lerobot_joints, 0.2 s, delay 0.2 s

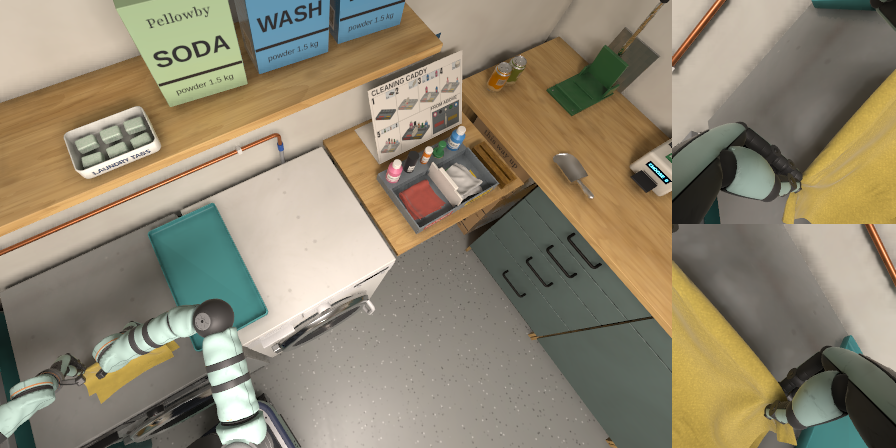R joints 104 47 -97 102 98 -87 110, 516 -100 69, -23 -12 -96, 97 -9 -22, 0, tips 13 32 105, 19 41 105, 3 41 105. L joints 109 48 -103 99 95 -65 93, 541 82 79, -21 1 -98, -97 9 21, 0, tips 12 -35 105, 19 -40 105, 3 -40 105. Torso joints 224. Base. Camera 116 -453 1234, 28 -27 -92, -60 -80 4
{"right_j1.pos": 104.2, "right_j2.pos": 46.6, "right_j3.pos": -96.9, "right_j4.pos": 102.4, "right_j5.pos": 97.7, "right_j6.pos": -86.5, "right_j7.pos": 109.8, "right_grip.pos": 0, "right_thumb_x.pos": 12.9, "right_thumb_y.pos": 32.3, "right_thumb_z.pos": 105.1, "right_index_x.pos": 19.2, "right_index_y.pos": 41.3, "right_index_z.pos": 105.2, "right_middle_x.pos": 3.0, "right_middle_y.pos": 40.8, "right_middle_z.pos": 105.0, "left_j1.pos": 109.0, "left_j2.pos": 47.9, "left_j3.pos": -103.5, "left_j4.pos": 99.0, "left_j5.pos": 95.5, "left_j6.pos": -64.9, "left_j7.pos": 92.8, "left_grip.pos": 0, "left_thumb_x.pos": 12.2, "left_thumb_y.pos": -35.4, "left_thumb_z.pos": 104.7, "left_index_x.pos": 18.6, "left_index_y.pos": -39.6, "left_index_z.pos": 104.6, "left_middle_x.pos": 3.0, "left_middle_y.pos": -39.6, "left_middle_z.pos": 105.3, "t1.pos": 224.0, "forward.pos": 0.0, "left.pos": 0.0, "turn_left.pos": 0.0}

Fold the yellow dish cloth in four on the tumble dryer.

{"right_j1.pos": 101.3, "right_j2.pos": 44.4, "right_j3.pos": -95.8, "right_j4.pos": 94.4, "right_j5.pos": 100.2, "right_j6.pos": -84.7, "right_j7.pos": 102.7, "right_grip.pos": 0, "right_thumb_x.pos": 13.6, "right_thumb_y.pos": 44.8, "right_thumb_z.pos": 100.8, "right_index_x.pos": 17.0, "right_index_y.pos": 32.6, "right_index_z.pos": 101.3, "right_middle_x.pos": 3.4, "right_middle_y.pos": 37.7, "right_middle_z.pos": 103.4, "left_j1.pos": 105.8, "left_j2.pos": 44.0, "left_j3.pos": -102.4, "left_j4.pos": 89.5, "left_j5.pos": 100.2, "left_j6.pos": -64.5, "left_j7.pos": 84.9, "left_grip.pos": 0, "left_thumb_x.pos": 13.2, "left_thumb_y.pos": -46.2, "left_thumb_z.pos": 100.6, "left_index_x.pos": 17.1, "left_index_y.pos": -33.2, "left_index_z.pos": 101.8, "left_middle_x.pos": 3.4, "left_middle_y.pos": -35.5, "left_middle_z.pos": 103.0, "t1.pos": 224.0, "forward.pos": 0.1, "left.pos": 0.1, "turn_left.pos": 0.0}
